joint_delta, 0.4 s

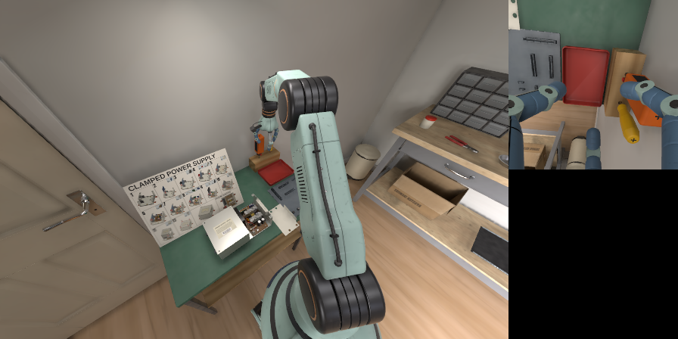R joints 26 41 68 1 67 -2, 553 -270 246, -1 -1 -100, 91 -41 -1, 68, tips 0 -42 147, 36 21 147, -36 21 147. Torso joints 317. Base. Camera 34 165 769, 56 -39 -73, -57 -82 0

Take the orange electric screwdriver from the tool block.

R489649164505684326501t500500500i500500500m500500500 B500500500
